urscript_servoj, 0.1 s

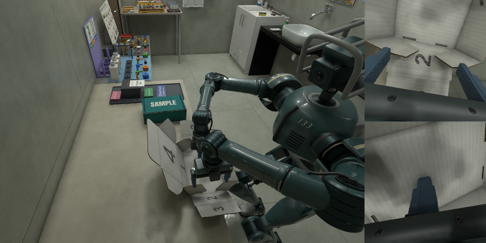R joints 88 29 -90 98 -85 67 -112, 459 -6 816, 2 39 -92, -1 92 39, 0. L joints 120 31 -117 94 -59 78 -37, 462 133 897, -8 -7 -99, -100 -1 8, 106. Torso joints 247. Base. Camera 637 527 1525, -13 -75 -65, -99 15 2
servoj([1.5299, 0.5040, -1.5685, 1.7146, -1.4804, 1.1763, -1.9602]) # right
rq_move(255) # right
servoj([2.1026, 0.5493, -2.0486, 1.6462, -1.0252, 1.3696, -0.6386]) # left
rq_move(8) # left
set_torso([0.247])
set_base([0.000, 0.000, 0.0000])

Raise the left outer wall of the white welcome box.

servoj([1.5204, 0.4999, -1.5785, 1.7084, -1.4822, 1.1778, -1.9594]) # right
servoj([2.1128, 0.5718, -2.0537, 1.7199, -1.0491, 1.3365, -0.5976]) # left
rq_move(18) # left
set_base([0.000, 0.000, 0.0001])
